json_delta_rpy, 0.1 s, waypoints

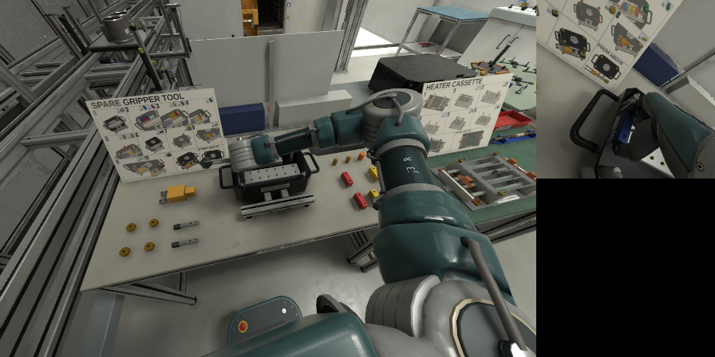R 556 -53 909, 2 2 -100, 99 -10 1, 34, tips 15 12 124, 14 76 125, 6 45 63, -10 43 56, -22 41 51. Base. Head -17 52. Camera 120 -25 1423, 59 -18 -79, -29 -96 0

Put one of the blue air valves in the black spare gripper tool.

{"arm": {"position": {"x": -2.5, "y": -1.3, "z": -10.0}, "rotation": {"roll": -0.3, "pitch": 0.7, "yaw": 0.0}, "grip": 0.20, "thumb": {"thumb_x": 3.8, "thumb_y": 35.0, "thumb_z": -7.8}, "index": {"index_x": 5.0, "index_y": -31.3, "index_z": -8.8}, "middle": {"middle_x": 0.0, "middle_y": 0.1, "middle_z": 0.0}, "ring": {"ring_x": -0.1, "ring_y": 0.3, "ring_z": -0.2}, "little": {"little_x": 0.8, "little_y": -0.9, "little_z": 0.6}}, "base": {"forward": 0.1, "left": -0.4, "turn_left": 0.0}}
